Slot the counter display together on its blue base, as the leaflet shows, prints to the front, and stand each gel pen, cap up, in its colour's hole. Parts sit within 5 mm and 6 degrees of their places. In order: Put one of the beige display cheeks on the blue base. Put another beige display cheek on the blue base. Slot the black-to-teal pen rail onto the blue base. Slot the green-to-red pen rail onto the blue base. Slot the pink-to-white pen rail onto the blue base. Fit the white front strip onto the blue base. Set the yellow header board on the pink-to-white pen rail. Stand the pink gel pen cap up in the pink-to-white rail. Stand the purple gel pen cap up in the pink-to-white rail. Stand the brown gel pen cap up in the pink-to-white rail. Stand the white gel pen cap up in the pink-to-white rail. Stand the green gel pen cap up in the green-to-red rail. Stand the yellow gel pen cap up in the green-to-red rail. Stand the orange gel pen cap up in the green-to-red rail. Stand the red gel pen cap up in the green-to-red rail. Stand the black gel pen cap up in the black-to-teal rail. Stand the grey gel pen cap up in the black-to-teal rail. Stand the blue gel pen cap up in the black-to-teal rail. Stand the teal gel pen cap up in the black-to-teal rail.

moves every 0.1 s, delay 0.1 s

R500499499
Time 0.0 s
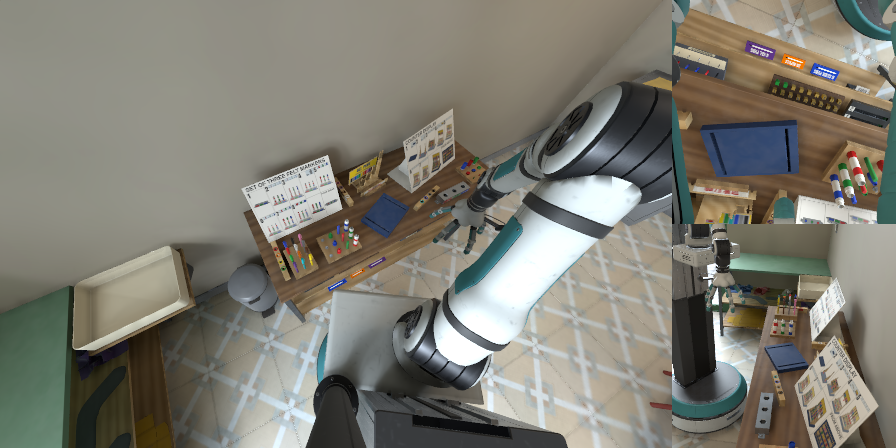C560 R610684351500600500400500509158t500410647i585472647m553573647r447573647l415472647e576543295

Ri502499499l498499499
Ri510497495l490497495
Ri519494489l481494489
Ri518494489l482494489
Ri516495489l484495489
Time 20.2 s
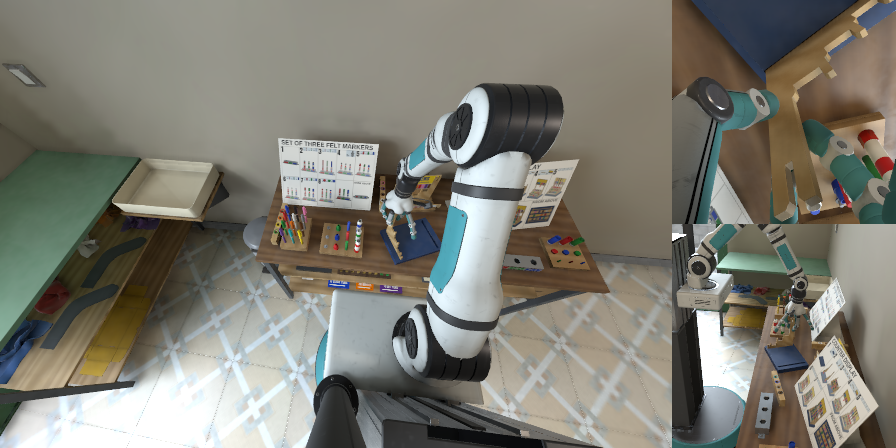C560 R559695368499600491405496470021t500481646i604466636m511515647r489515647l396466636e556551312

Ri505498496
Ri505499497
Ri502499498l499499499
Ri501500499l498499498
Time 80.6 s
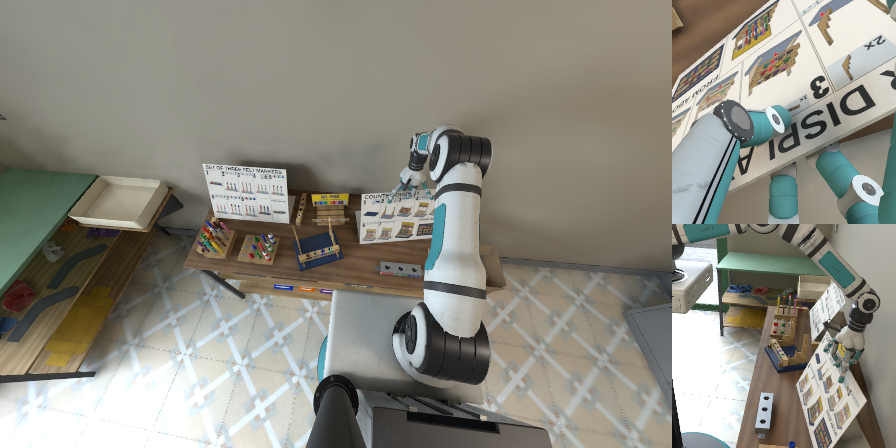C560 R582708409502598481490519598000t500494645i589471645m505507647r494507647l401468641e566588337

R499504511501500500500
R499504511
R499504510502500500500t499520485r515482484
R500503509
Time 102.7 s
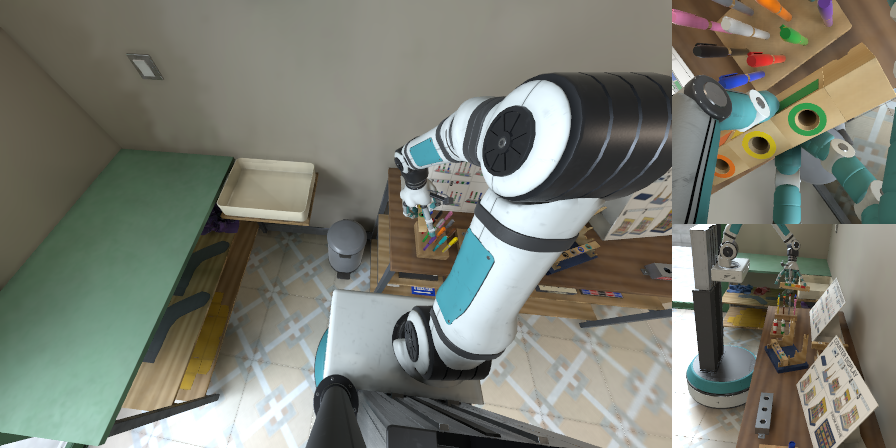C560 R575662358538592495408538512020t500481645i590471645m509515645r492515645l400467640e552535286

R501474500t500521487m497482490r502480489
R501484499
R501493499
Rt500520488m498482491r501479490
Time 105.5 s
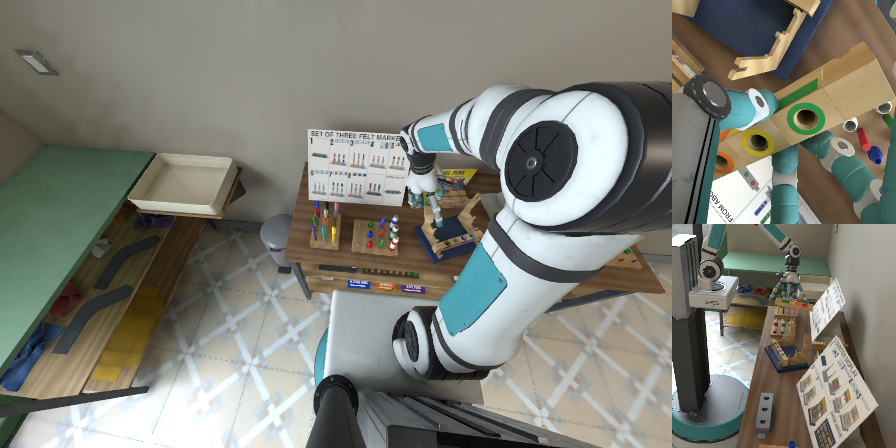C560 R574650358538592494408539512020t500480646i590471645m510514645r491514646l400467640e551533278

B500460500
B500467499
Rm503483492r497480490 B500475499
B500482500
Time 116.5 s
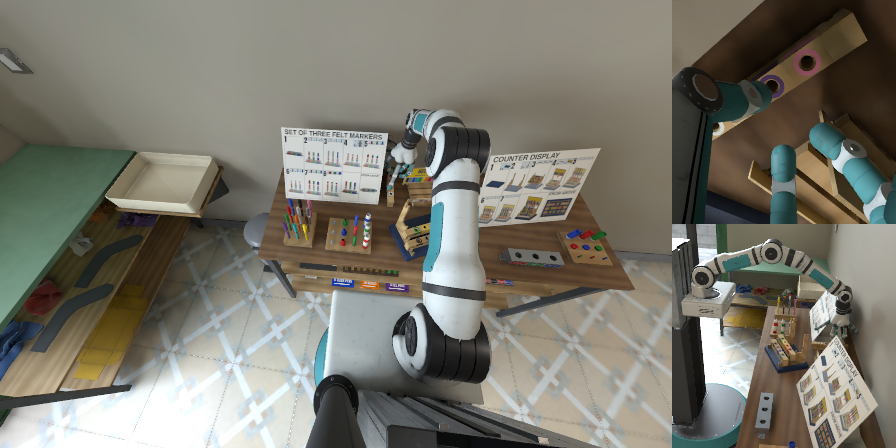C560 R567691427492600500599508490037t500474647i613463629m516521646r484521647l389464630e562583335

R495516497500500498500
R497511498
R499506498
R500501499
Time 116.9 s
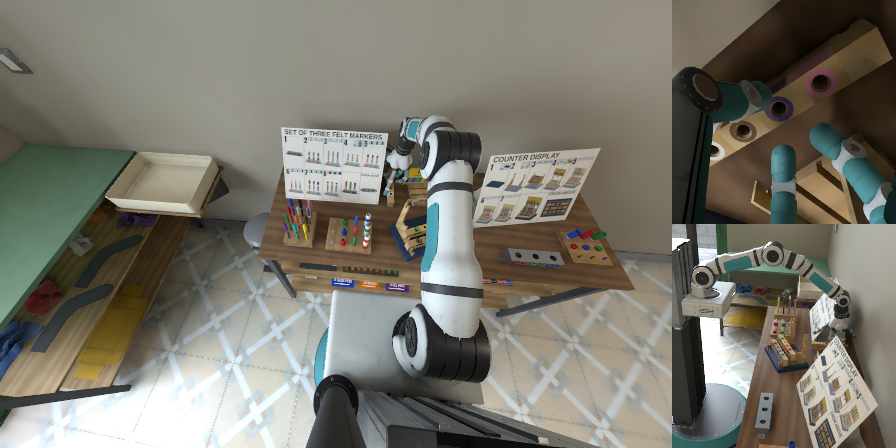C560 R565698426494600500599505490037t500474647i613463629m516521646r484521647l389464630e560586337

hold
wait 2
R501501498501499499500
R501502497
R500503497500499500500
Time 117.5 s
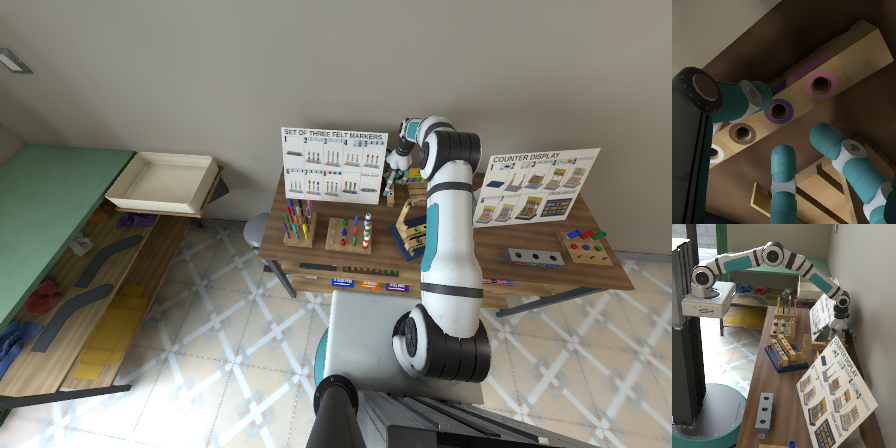C560 R565698426495600500599505490037t500474647i613463629m516521646r484521647l389464630e560586337

R500504498
R501505499
R501504500
R501504499
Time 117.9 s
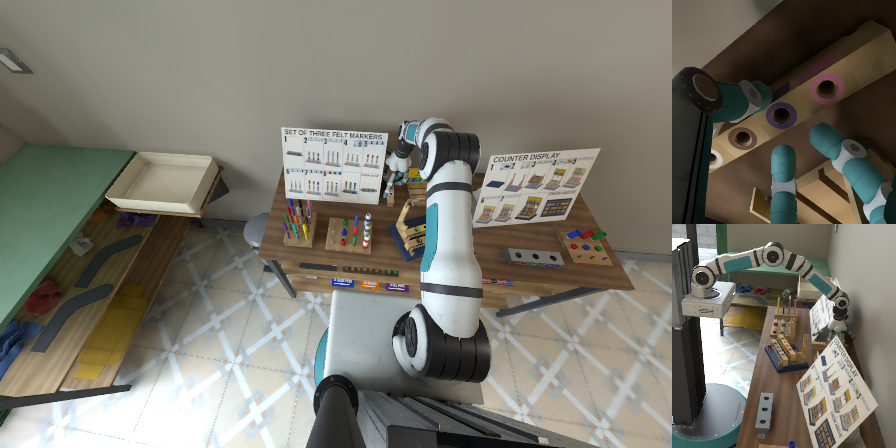C560 R565701426495600500600505491037t500474647i613463629m516521646r484521647l389464630e560587337

R500505499
R500505499
R501505499
R501504499
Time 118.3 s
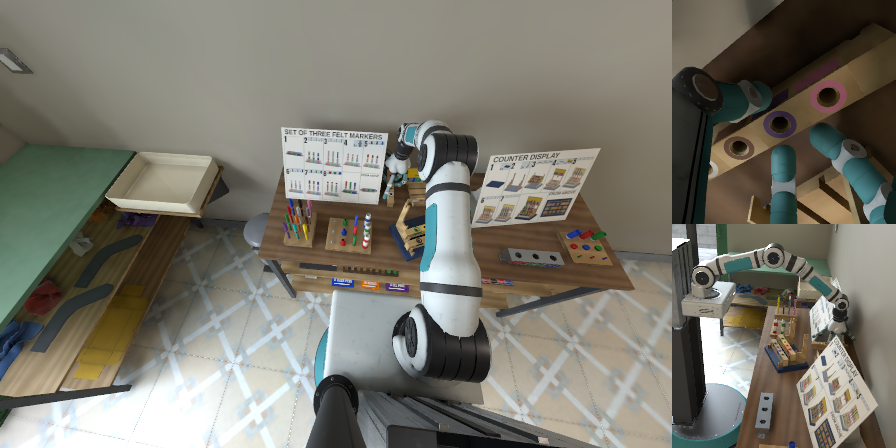C560 R565703426495600500600505491037t500474647i613463629m516521646r484521647l389464630e560589338

R501504499
hold
hold
hold
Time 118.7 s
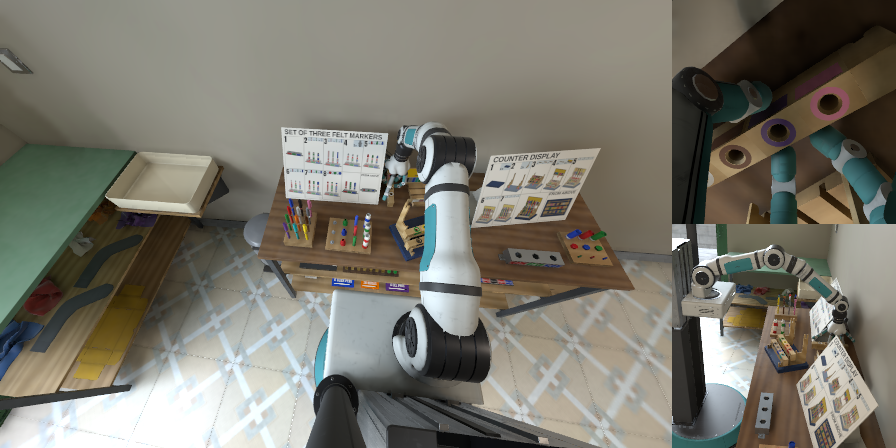C560 R565705426495600500600505491037t500474647i613463629m516521646r484521647l389464630e560590338

Rt500501500r501499500l499500499
Rt500504500m498497500r503496500
Rt500508500m496494500r505494500
Rt500510500m494492500r505494500l498499498
Rt500505500m497496500r504495500
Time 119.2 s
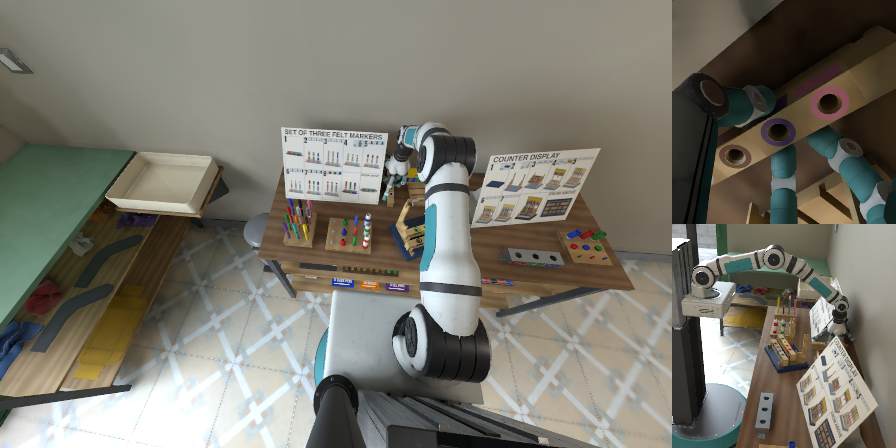C560 R565705426495600500600505491028t500479647i613463629m513518647r487518647l390464632e560590338

Rt500502499m499499499r501498499
Rt500511493i497501503m495492494r505491494l500500499
Rt500519488i494502505m491486490r509485490l503501503
Rt500523485m489483489r511482488l506502505
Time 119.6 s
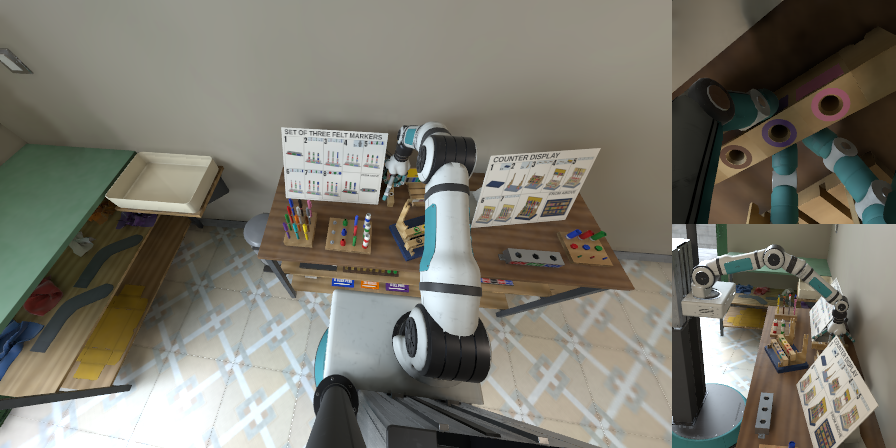C560 R565705426495600500600505491023t500481647i611463630m511516646r489516647l390464632e560590338

Ri494502505l506502505
Ri494502505m492483490l506502505
Rt500522486i494502505m494483491l506502505
Ri494502504r508482489
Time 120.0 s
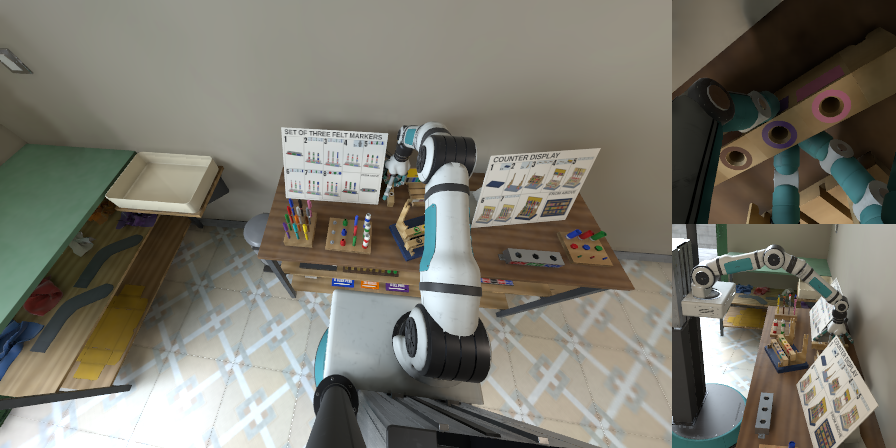C560 R565705426495600500600505491020t500482646i604466636m509516645r491516646l396466637e560590338

Ri494502504
R500494499i494502504r507482489
R500488499i493502504m495483490
R501482499
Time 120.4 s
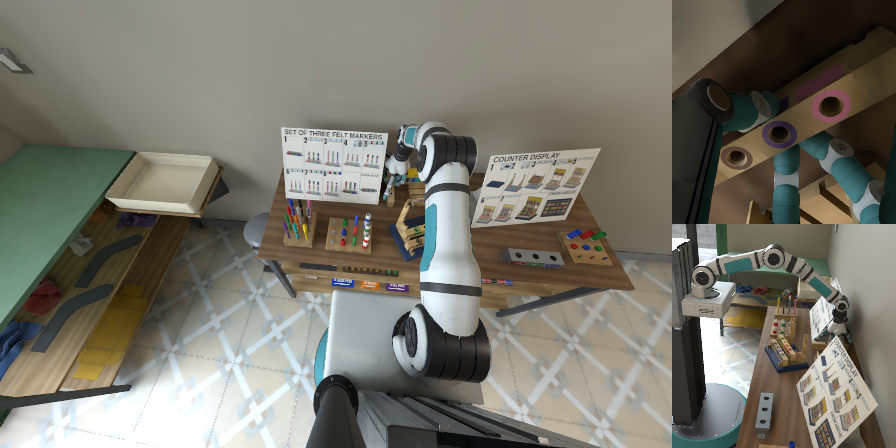C560 R565704426495600500600505491020t500482646i597468641m509516645r491516646l400467640e560589338

R502477499r506481489
R505474500500500501500i497501501m496482491
R507474501500500502500i497501501
R509474501500500503500i497501501r505481489
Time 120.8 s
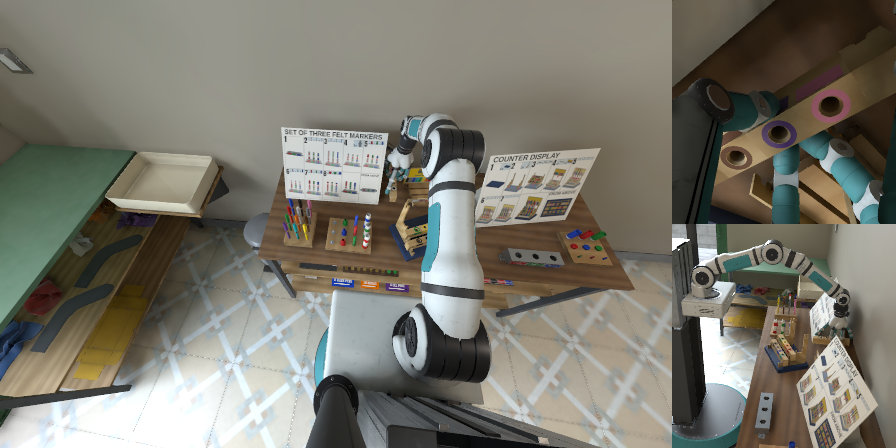C560 R566694426494600500599506491020t500482646i591470644m509515645r491515646l400467640e560584336

R509473500500500503500
R509472500501500503500
R509470499m497482491r505480489
R510471495500500502500
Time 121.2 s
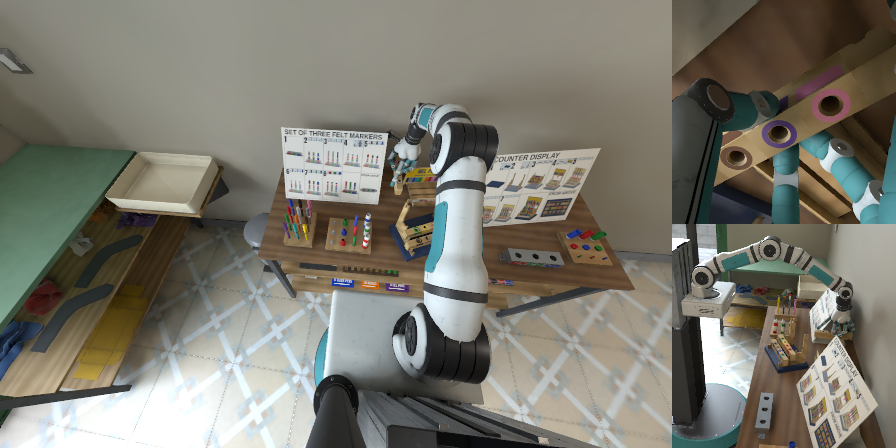C560 R570683427490599501599510491020t500481646i589471645m509515645r491515646l400467640e563579334

R511471490
R510471488
R507470488m498482491r503480489
R505474480500493500500
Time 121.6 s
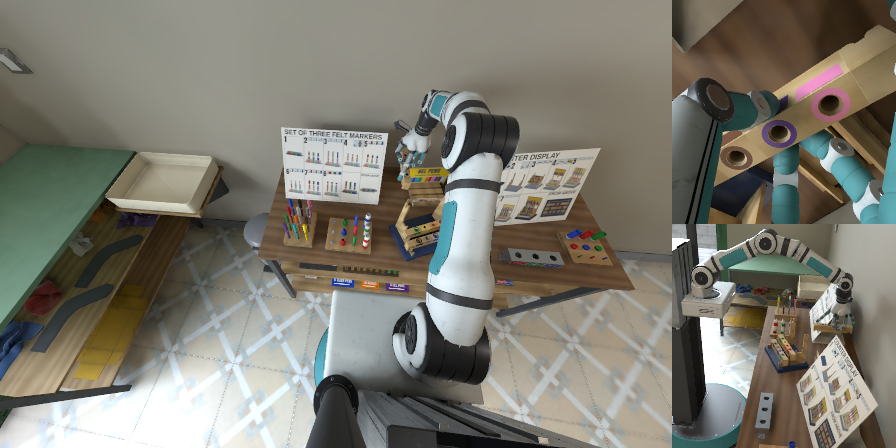C560 R574670423489599501599511491020t500481646i589471645m509515645r491515646l400467640e565572329

R504480469500483500500
R503485456500475499500
R502487445499468499500
R503487441499464499500m499482491r502480489
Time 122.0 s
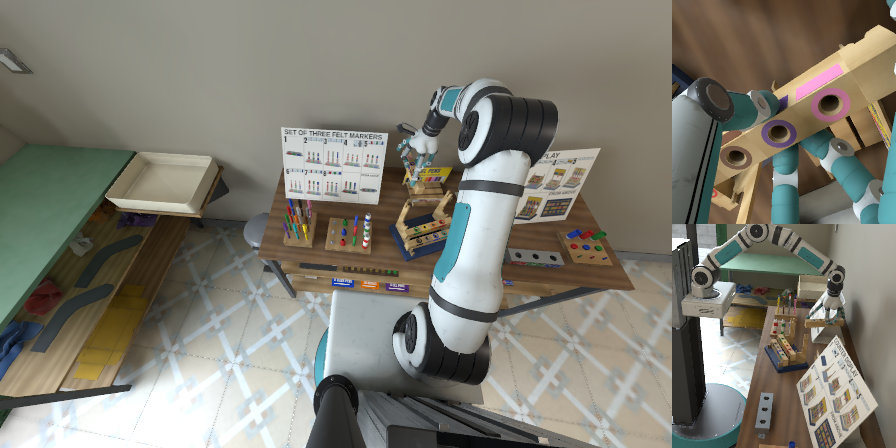C560 R575662408490599499597510520020t500481646i589471645m509515645r491515646l400467640e564559319

R504487443500462498500
R505486448500461498500
R505486454500461499500t500523485m500482492
R506487460500460499500
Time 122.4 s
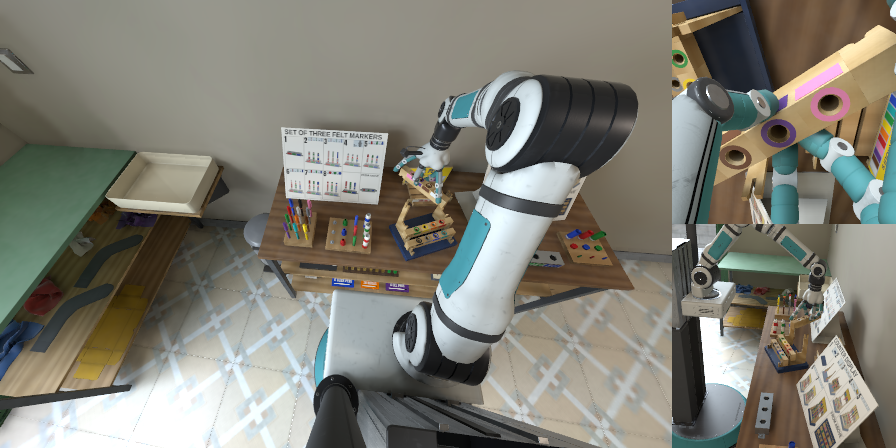C560 R577658387494600495576508565020t500481646i589471645m510515645r491514646l400467640e562545303

R506487465500460499500
R507486471500460499500m501482492r501481490
R508486476501460499500
R508492481501461499500
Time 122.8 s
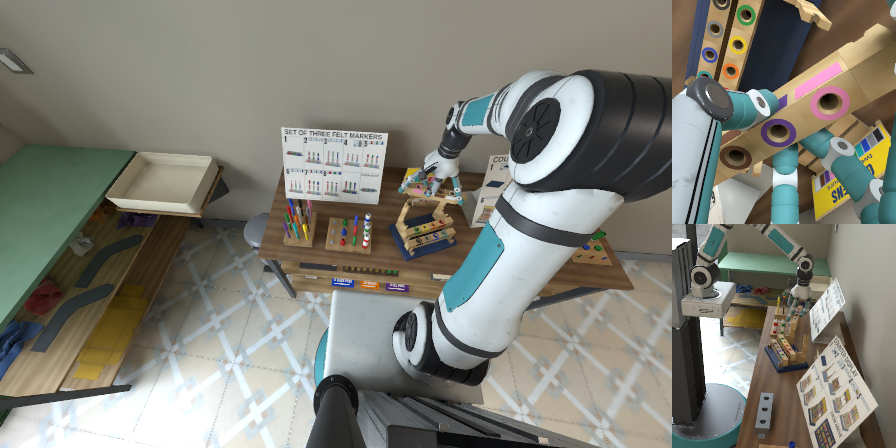C560 R580651370499600495517506598020t500481646i589471645m510514645r491514645l400467640e560537290

R508500485501462499500
R506512490500471500500t500524485r500481491
R503523495500485500500
R501529498500495499500
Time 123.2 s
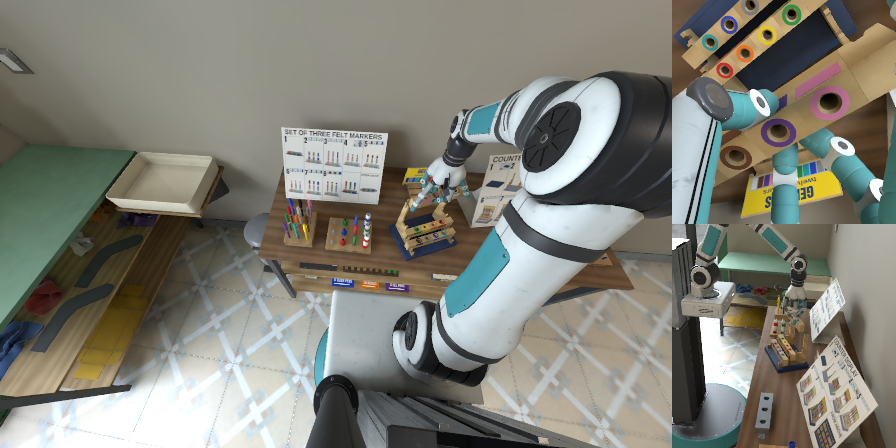C560 R583652365502600496472504596020t500480646i589471645m510514645r491514645l400467640e560535285

R501529499m502483493r499480491
R500529499500500500500
R500529499
R501524499
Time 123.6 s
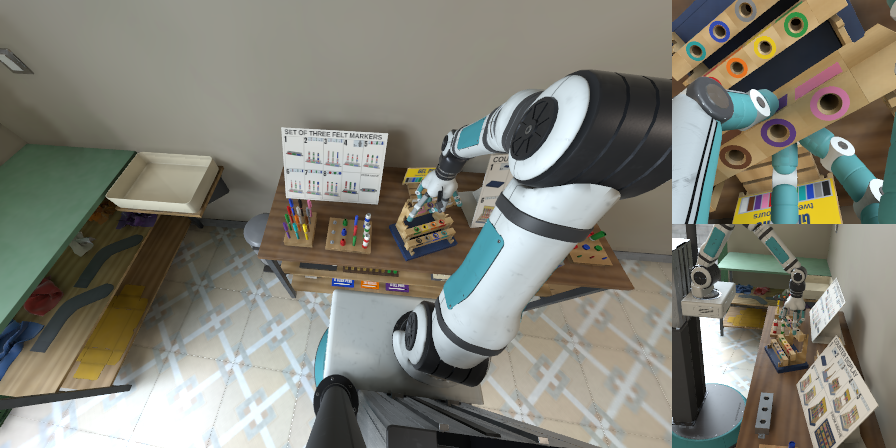C560 R583666365502600496468505594020t500480646i589471645m510514645r490514646l400467640e562538292

R501518499
R500510499
Rm503483493r498480491
hold
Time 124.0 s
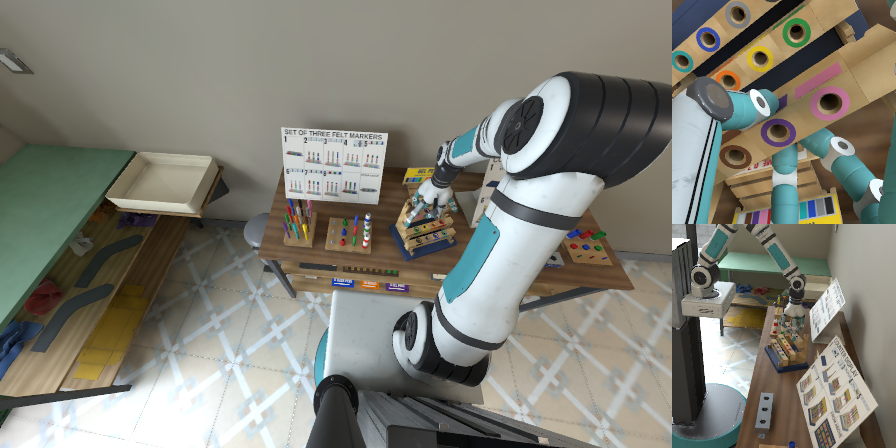C560 R583675365502600496468505594020t500480646i589471645m510514645r490514646l400467640e563541297

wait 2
Rt500525484m504483493
R501501500
R500502501
R500503501500501500500
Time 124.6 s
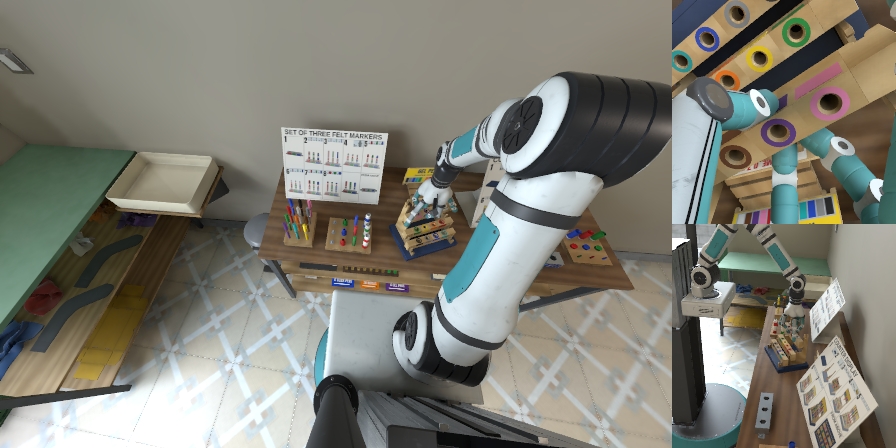C560 R583675365502600496468505594020t500481646i589471645m510514645r490514646l400467640e563541297

R500503502
R500503502499501500500m505483493r497480491
R500504501
R500505500
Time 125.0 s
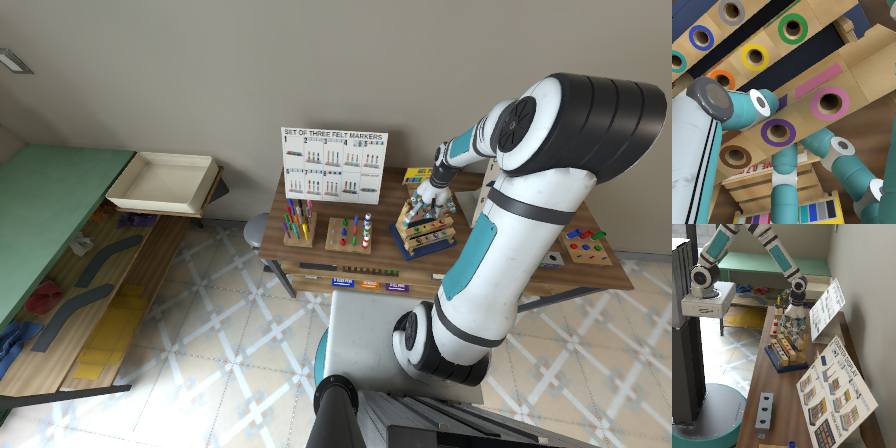C560 R583677366502600495469506595020t500480646i589471645m510514645r490514646l400467640e563542299

R500504499
R501504499
R501504498m506483494r496480491
R500504499
